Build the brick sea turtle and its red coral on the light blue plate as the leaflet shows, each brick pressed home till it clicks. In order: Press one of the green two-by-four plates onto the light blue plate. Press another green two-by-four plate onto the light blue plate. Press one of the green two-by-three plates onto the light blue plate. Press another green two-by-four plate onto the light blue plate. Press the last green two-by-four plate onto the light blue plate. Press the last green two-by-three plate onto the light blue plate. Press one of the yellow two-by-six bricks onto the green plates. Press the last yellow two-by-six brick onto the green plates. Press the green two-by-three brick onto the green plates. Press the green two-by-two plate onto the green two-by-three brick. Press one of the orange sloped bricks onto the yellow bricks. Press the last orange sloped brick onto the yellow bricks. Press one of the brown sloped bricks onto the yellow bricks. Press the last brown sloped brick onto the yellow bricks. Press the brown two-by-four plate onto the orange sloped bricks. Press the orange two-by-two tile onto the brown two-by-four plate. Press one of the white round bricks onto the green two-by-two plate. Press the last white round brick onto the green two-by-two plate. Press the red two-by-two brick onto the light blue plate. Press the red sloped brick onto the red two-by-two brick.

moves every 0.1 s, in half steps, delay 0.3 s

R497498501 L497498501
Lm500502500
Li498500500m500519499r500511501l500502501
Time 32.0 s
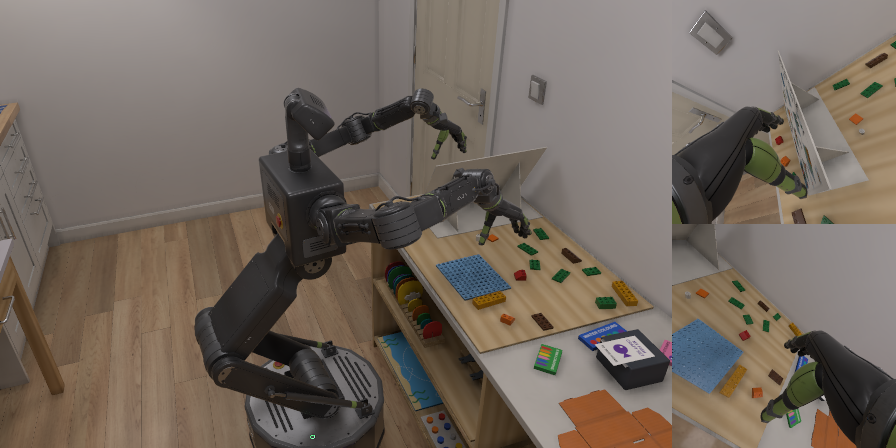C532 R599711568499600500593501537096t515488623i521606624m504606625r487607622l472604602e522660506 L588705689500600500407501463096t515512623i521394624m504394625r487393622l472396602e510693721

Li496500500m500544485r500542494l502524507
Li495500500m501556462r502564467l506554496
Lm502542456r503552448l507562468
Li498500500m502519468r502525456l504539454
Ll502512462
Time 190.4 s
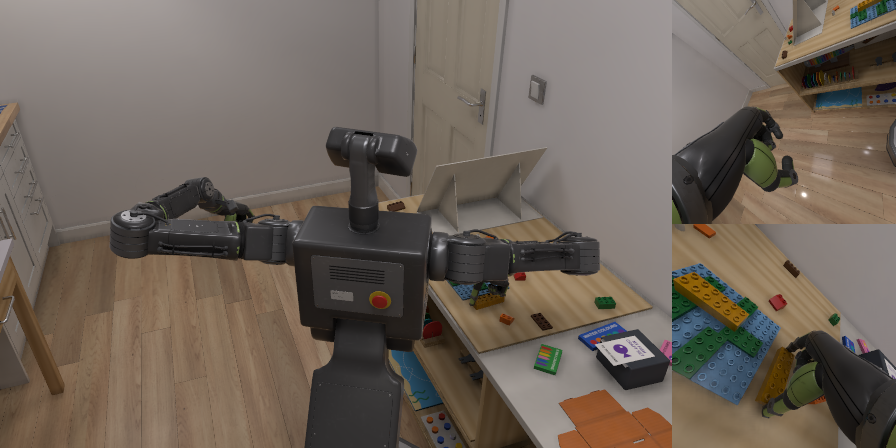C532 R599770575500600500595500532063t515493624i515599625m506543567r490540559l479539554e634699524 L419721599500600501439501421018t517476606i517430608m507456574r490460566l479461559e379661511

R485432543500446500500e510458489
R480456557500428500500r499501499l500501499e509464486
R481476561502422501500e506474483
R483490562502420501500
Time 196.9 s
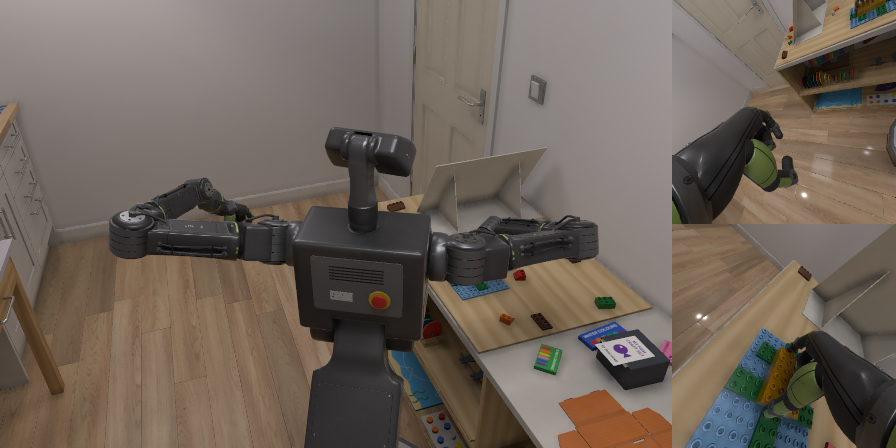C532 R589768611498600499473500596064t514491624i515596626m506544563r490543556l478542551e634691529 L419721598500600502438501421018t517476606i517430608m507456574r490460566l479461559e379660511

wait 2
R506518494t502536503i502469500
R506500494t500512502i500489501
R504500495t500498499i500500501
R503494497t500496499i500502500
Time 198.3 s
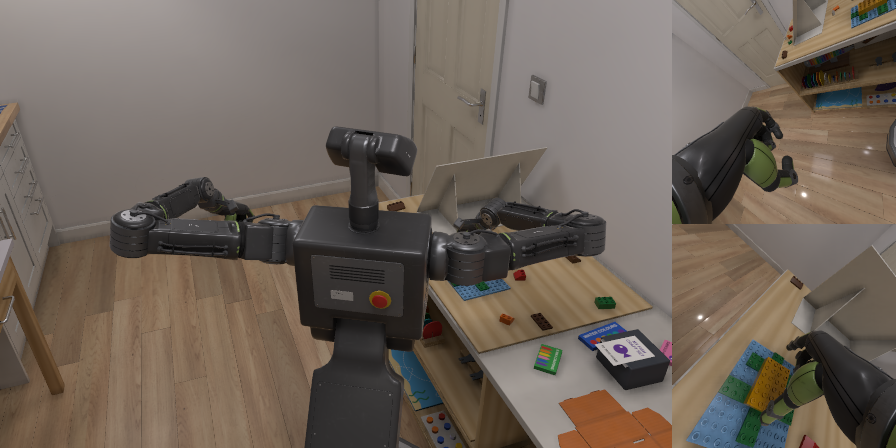C532 R589748611498600498472501596074t515486622i515605624m506544569r490541561l479540555e636683525 L419721599500600501439501421018t517476606i517430608m507456574r490460566l479461559e379660511

Rr500500502
R502500501r500500502l500500502
hold
hold
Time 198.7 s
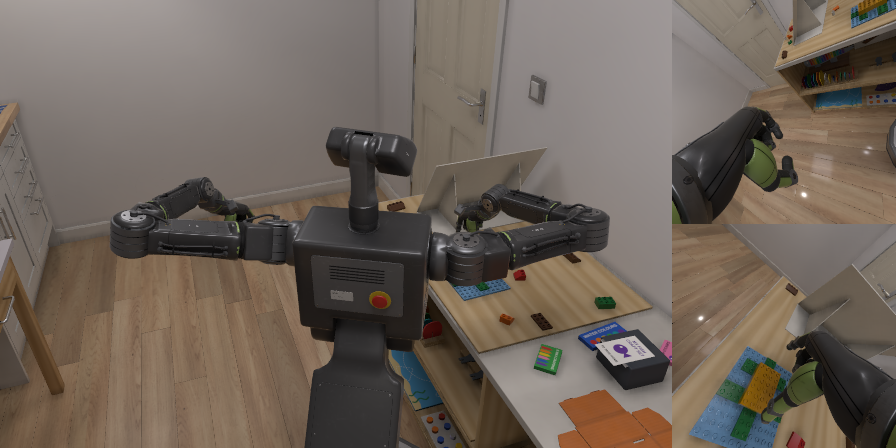C532 R589742611498600498472501596072t515487623i515605624m506543574r490541564l478539558e636681525 L419721599500600501439501421018t517476606i517430608m507456574r490460566l479461559e379661511

Rr500499501
hold
R499500502502498501500
R501500504e499510497
R501502504504498501500e501516496
R502502507503498503500e501520496 Le498506499
R504502508503498503500e499526497
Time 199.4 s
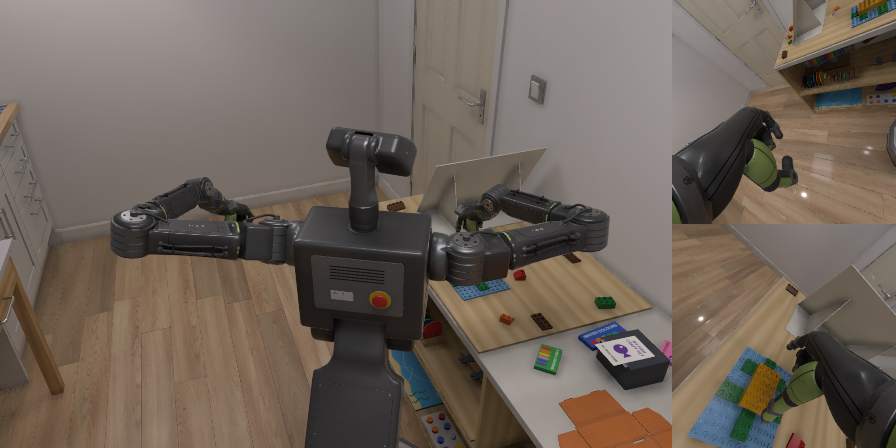C532 R589743611498600499471501596072t515488623i515605624m506543574r490540566l478539560e636682525 L419721599500600501439501421018t517476606i517430608m507456574r490460566l479461559e379660511

R506502508506498502500e500526494
R507508509506498502500e501528492
R512506508506500502500e499534491
R516504508508500503500e501532485
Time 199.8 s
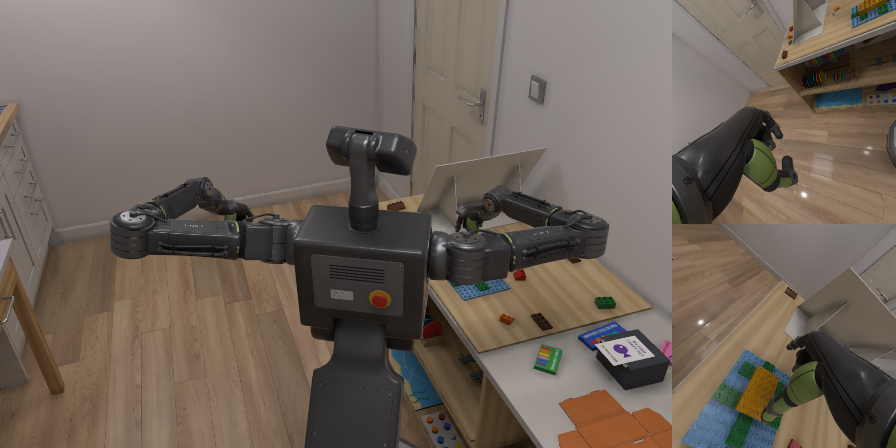C532 R589743613496600502470497595072t515488623i515605624m506543574r490540566l478539560e636687524 L419721599500600501439501421018t517476606i517430608m507456574r490460566l479461559e379661511

R523508508508502503500e500534483 Le502494501
R528510505508502503500e498538480
R537510504508504501500e497538478
R542516500506504500500e497542473
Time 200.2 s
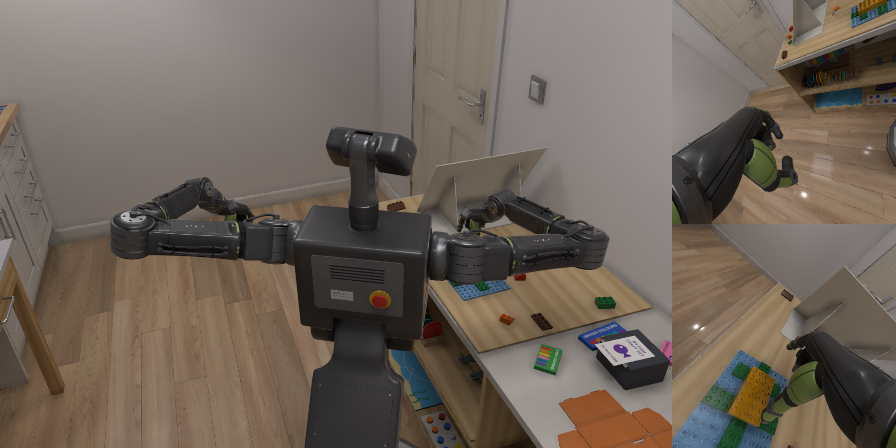C532 R592745615495600506470492595072t515488623i515605624m506543574r490540566l478539560e636694521 L419721599500600501438501421018t517476606i517430608m507456574r490460566l479461559e379661511

R549516498507506498500e497536473
R558518492505508498500e497534467
R564518486506510496500e495534465
R570520482505510493500e495532460
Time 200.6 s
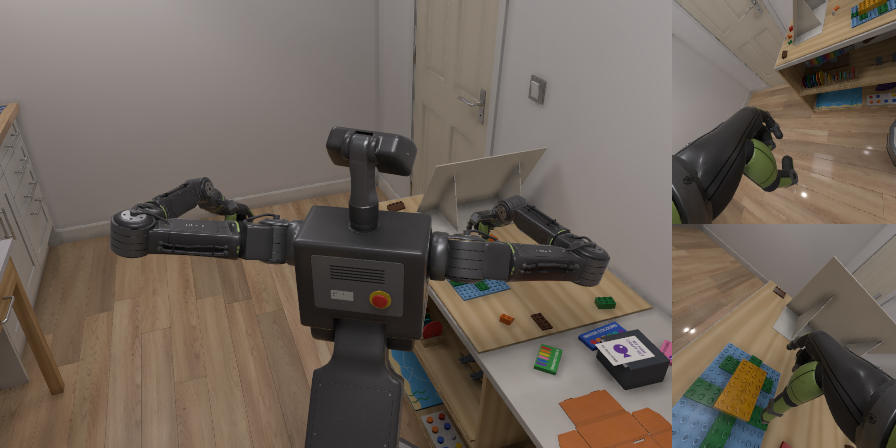C532 R601748616495599512473487595072t515488623i515605624m506543574r490540566l478539560e635702516 L419721599500600501439501421018t517476606i517430608m507456574r490460566l479461559e379660511

R576522477503510492500e495528460
R582522471503512492500e494524458
R586522464501512490500e494522456
R589520457500512487500e495516454
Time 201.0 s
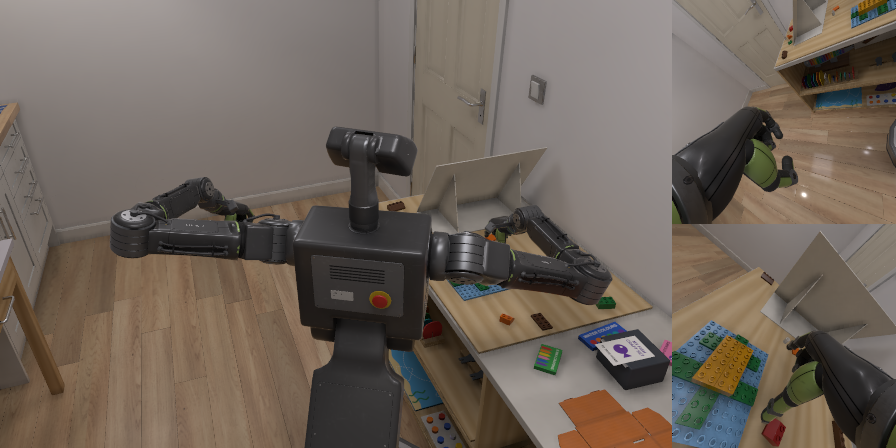C532 R616752613500599515479485597072t515488623i515605624m506543574r490540566l478539560e634709508 L419721599500600501439501421018t517476606i517430608m507456574r490460566l479461559e379660511

R591520451498512487500e495512454
R590516447496514486500e493508453
R590516442496514486500e494506458
R587512439494512485500e494504458
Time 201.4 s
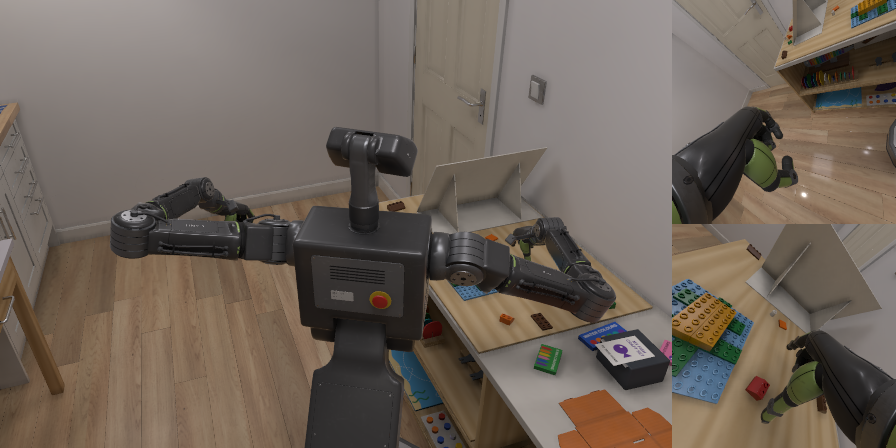C532 R635757604509598516487486598072t515488623i515605624m506543574r490540566l478539560e633713498 L419721599500600501438501421018t517476606i517430608m507456574r490460566l479461559e379661511

R584508440494510485500e495500460
R578504440494510485500e494496462
R574502439493510485500e495494465
R567498441493508485500e496492469
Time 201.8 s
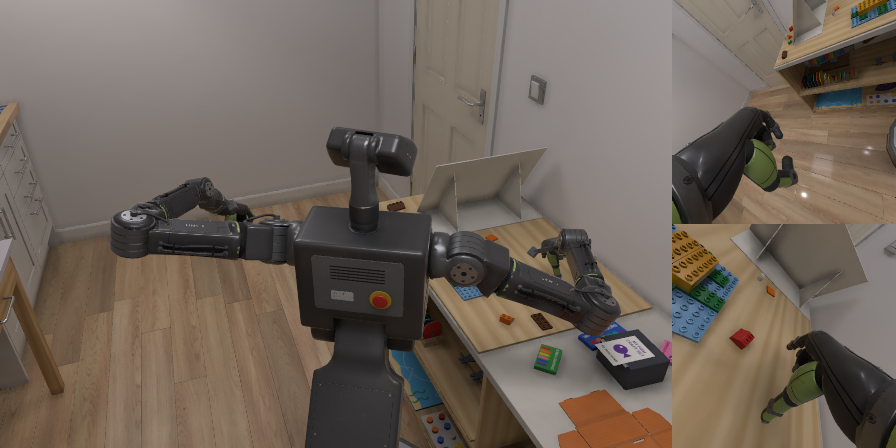C532 R654760591520597511494490599072t515488623i515605624m506543574r490540566l478539560e631713489 L419721599500600501438501421018t517476606i517430608m507456574r490460566l479461559e379661511

R561496445493508485500e495492471
R556494449492508487500e496492475
R547494455493506489500e497492478
R541492461495504490500e498490480
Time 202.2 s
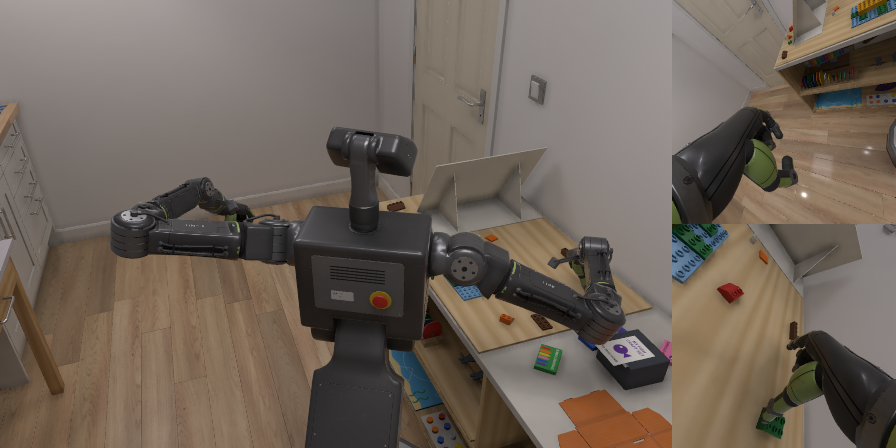C532 R670760578531595505500494600072t515488623i515605624m506543574r490540566l478539560e630712481 L419721599500600501439501421018t517476606i517430608m507456574r490460566l479461559e379660511

R535492467495504490500
R526492473494504492500
R519494481
R512496489499502497500
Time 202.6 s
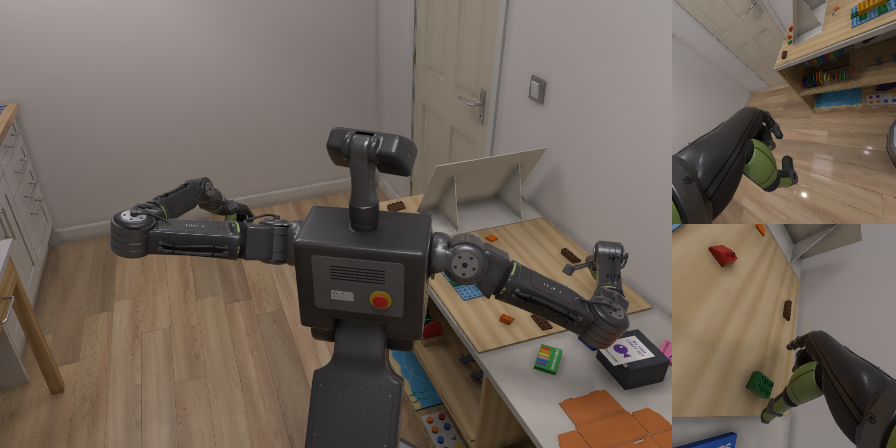C532 R679758569538592500503498600072t515488623i515605624m506543574r490540566l478539560e630710477 L419721599500600501438501421018t517476606i517430608m507456574r490460566l479461559e379660511

R506498496499500497500
hold
hold
hold
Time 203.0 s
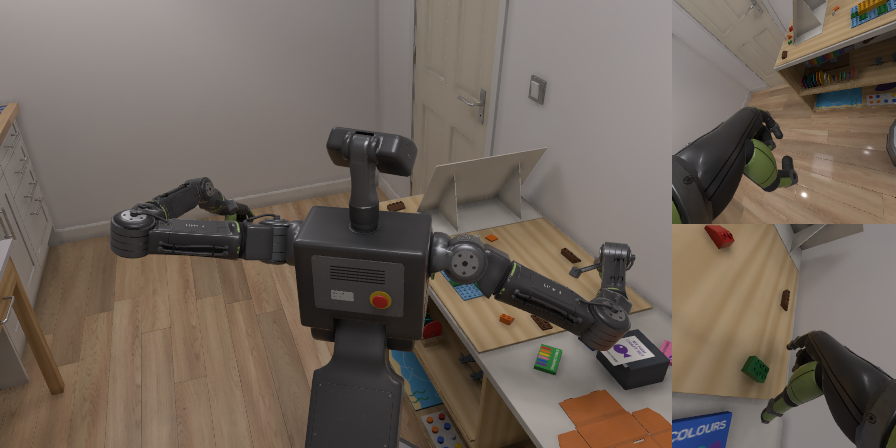C532 R682758566541591498505500600072t515488623i515605624m506543574r490540566l478539560e629710476 L419721599500600501439501421018t517476606i517430608m507456574r490460566l479461559e379660511

hold
hold
R497498503
hold
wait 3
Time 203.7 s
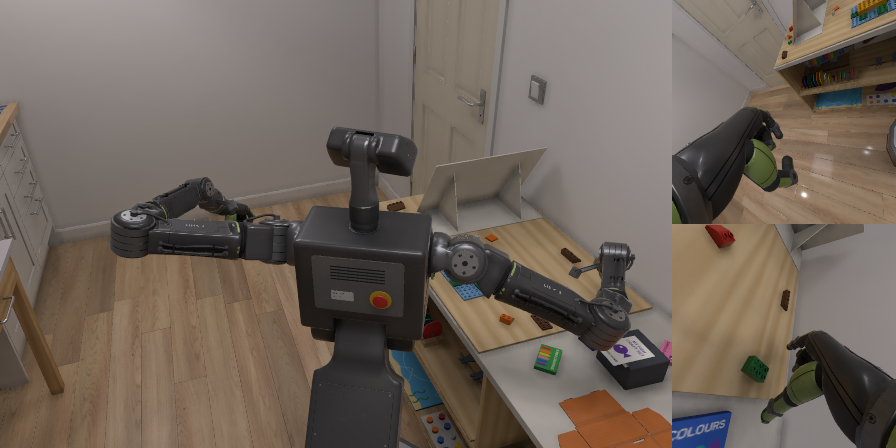C532 R682757566541591498504500600072t515488623i515605624m506543574r490540566l478539560e629710476 L419721599500600501439501421018t517476606i517430608m507456574r490460566l479461559e379660511

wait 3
R500520500t500508502i500492502
R500538500t500515502i500482502
R500538500
R499526502i500488500
R499514502t501504500i500490500
Ri500489500
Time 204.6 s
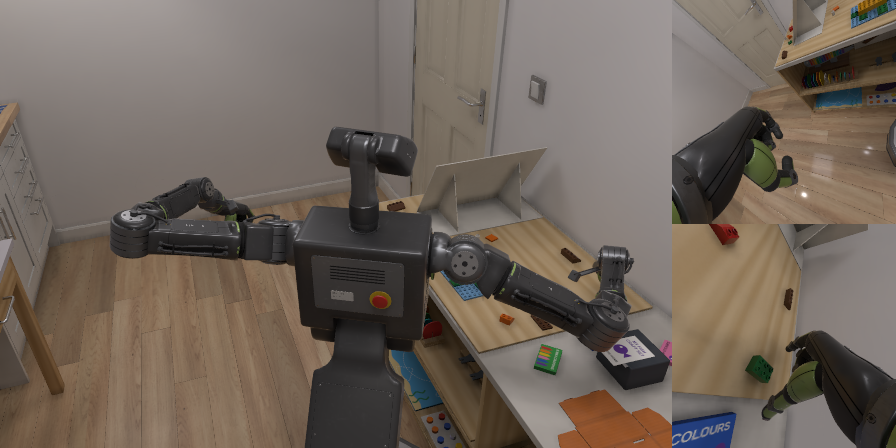C532 R682763566541591498504500600057t514497624i515593626m506543574r490540566l478539560e629712476 L419721599500600501439501421018t517476606i517430608m507456574r490460566l479461559e379660511

Rt500501498i500496500
Rt500507499i500496500
Rt500510500
Rt500511500
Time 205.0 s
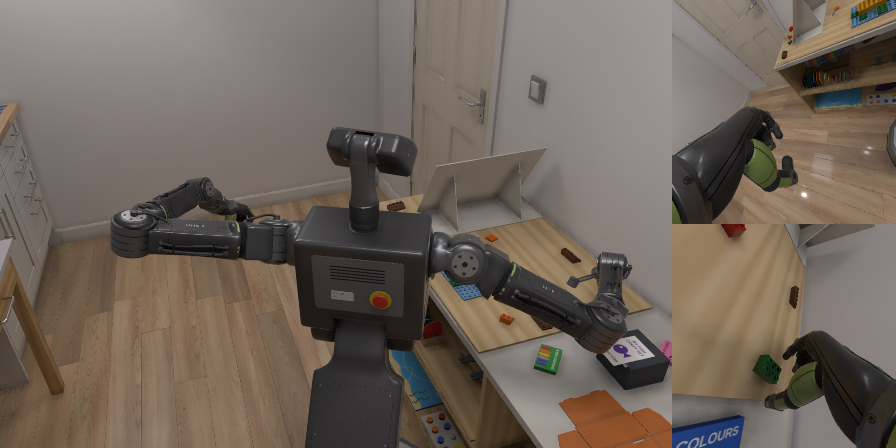C532 R682765566541591498504500600043t516504625i515579626m506543574r490540566l478539560e628713477 L419721599500600501439501421018t517476606i517430608m507456574r490460566l479461559e379660511

Rt500505500i500492499l501500499
Rt499500500i500499500l501500500
R496508505497498501500t500505499i500495499e505492504
R493522508497496501500t500502500i500503500
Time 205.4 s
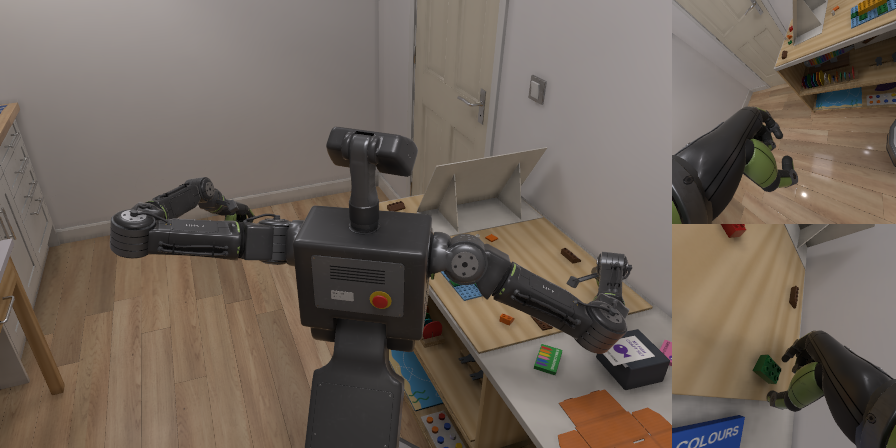C532 R682765566541591498504500600032t516514625i515577626m506543574r490540566l478539560e628713477 L419721599500600501439501421018t517476606i517430608m507456574r490460566l479461559e379660511

R495524509500496500500
R498520506
R499512502
hold
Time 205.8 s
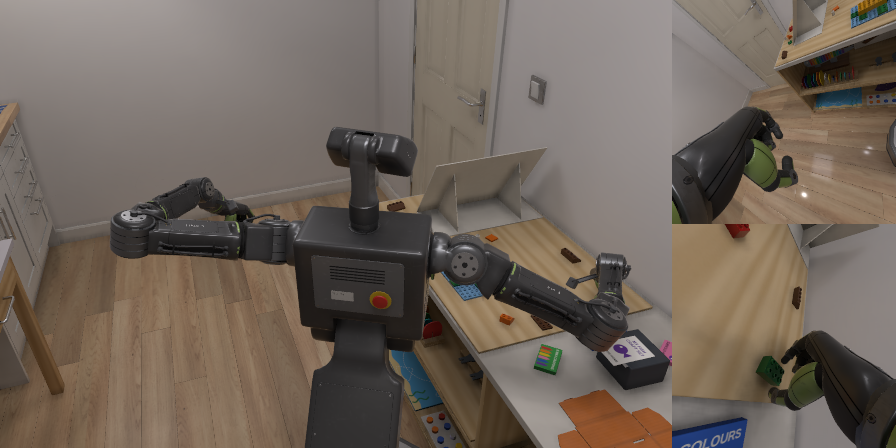C532 R681768567540592498503501600027t515517624i515574625m506543574r490540566l479539560e629713478 L419721599500600501438501421018t517476606i517430608m507456574r490460566l479461559e379660511

hold
hold
Rt500505500i500495500
hold
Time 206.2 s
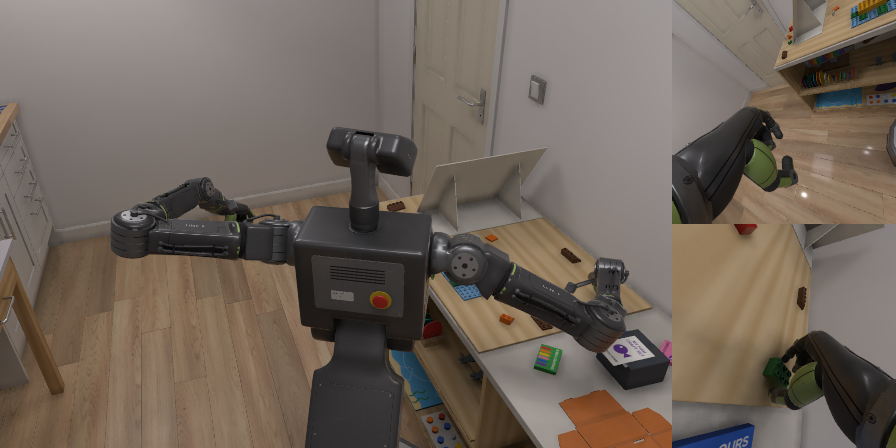C532 R681771567540591499502500600029t515516625i515576625m506543574r490540566l479539560e629714478 L419721599500600501439501421018t517476606i517430608m507456574r490460566l479461559e379660511

Rt500505500
Rt500505500i500496500
Rt500504500i500496500
Rt500505500i500496500
Rt500505500i500495500
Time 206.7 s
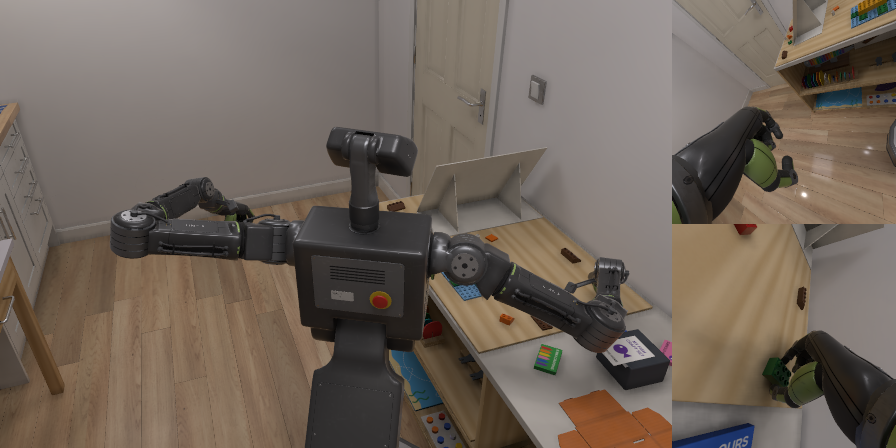C532 R681771567540591499502500600021t515522625i516571625m506543574r490540566l479539560e629714478 L419721599500600501439501421018t517476606i517430608m507456574r490460566l479461559e379660511

Rt500502500i500499500
Rt500508498i500492498m500500499r500500499l500501499
Rt501515496i502485496m500500497r500500497l500500497
Rt501518494i502481494l501500497
Rm500500497r500500497l501500497
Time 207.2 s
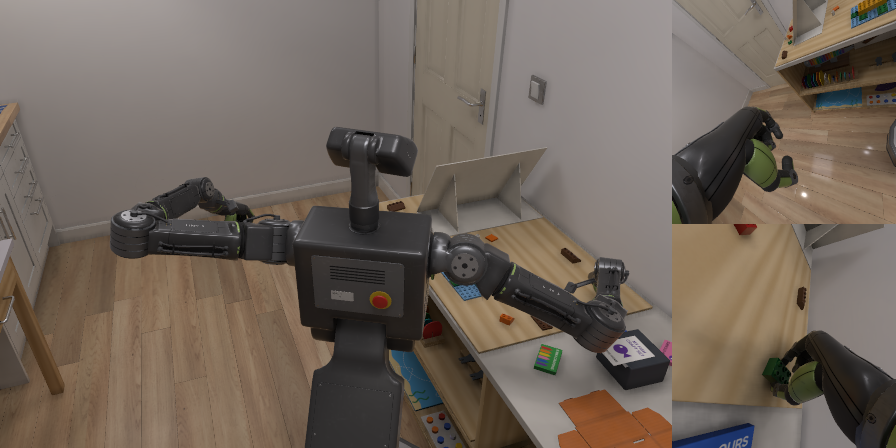C532 R681770567540591499502500600016t515525625i515569626m506543574r490540566l479539560e629714478 L419721599500600501439501421018t517476606i517430608m507456574r490460566l479461559e379660511

Rt501518495i502481494m500500497r500500497l501501497
Rm500500497
Rm500500497r500500497l500500498
R497486501500498500500m500500497r500500497l500500498
